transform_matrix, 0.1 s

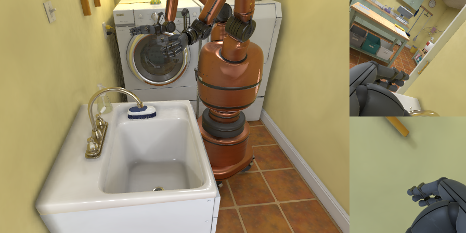R 544 -85 1165, 51 86 7, 86 -50 -11, 81, tips 13 -10 103, 18 89 104, 3 90 105, -11 90 102. L 430 458 1233, 99 12 -12, 13 -99 9, 81, tips 13 8 104, 18 -86 105, 3 -86 105, -10 -86 102. Camera 457 1294 1483, -7 -82 -56, -99 10 -2
right matrix: 0.057 0.860 0.508 0.544 -0.116 -0.499 0.859 -0.085 0.992 -0.108 0.071 1.165; gripper: 0.081; thumb: 0.013 -0.010 0.103; index: 0.018 0.089 0.104; middle: 0.003 0.090 0.105; ring: -0.011 0.090 0.102
left matrix: 0.111 0.129 0.985 0.430 0.107 -0.987 0.118 0.458 0.988 0.092 -0.123 1.233; gripper: 0.081; thumb: 0.013 0.008 0.104; index: 0.018 -0.086 0.105; middle: 0.003 -0.086 0.105; ring: -0.010 -0.086 0.102

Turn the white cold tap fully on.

right matrix: 0.056 0.860 0.508 0.544 -0.116 -0.499 0.859 -0.085 0.992 -0.107 0.072 1.165
left matrix: 0.171 0.070 0.983 0.447 -0.039 -0.996 0.078 0.448 0.985 -0.052 -0.167 1.207; gripper: 0.067; thumb: 0.013 -0.007 0.106; index: 0.018 -0.080 0.106; middle: 0.003 -0.083 0.105; ring: -0.010 -0.083 0.102
